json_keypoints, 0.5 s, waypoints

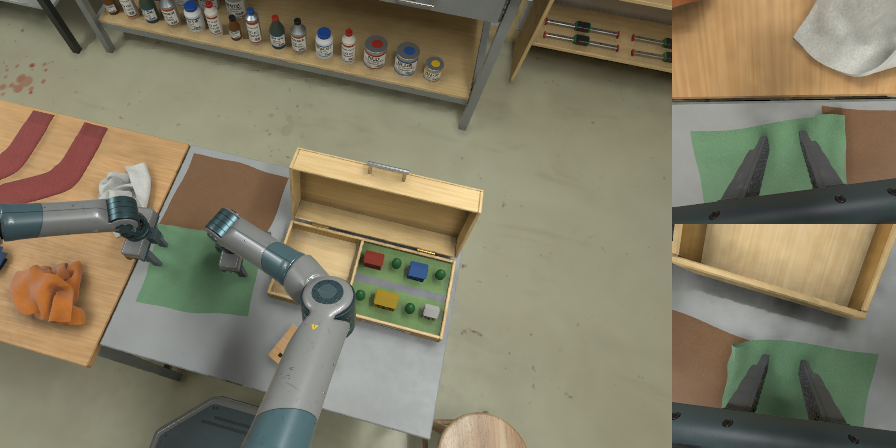R 617 10 16, 0 1 -100, -99 -12 0, 45. L 588 250 16, 0 0 -100, 99 12 0, 46. Base. Camera 268 -339 1265, 39 10 -92, 25 -97 0
{"right": {"points": [616.8, 9.4, 136.1, 649.2, 14.0, 16.1, 584.3, 6.1, 16.1]}, "left": {"points": [587.9, 250.1, 136.2, 620.3, 254.0, 16.1, 554.9, 246.1, 16.3]}, "base": [0.0, 0.0, 0.000]}

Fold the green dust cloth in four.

{"right": {"points": [616.2, 8.9, 130.1, 648.6, 13.5, 10.1, 583.6, 5.5, 10.1]}, "left": {"points": [587.7, 250.7, 128.3, 618.5, 254.4, 8.2, 556.2, 246.9, 8.4]}, "base": [-0.1, 0.1, 0.000]}
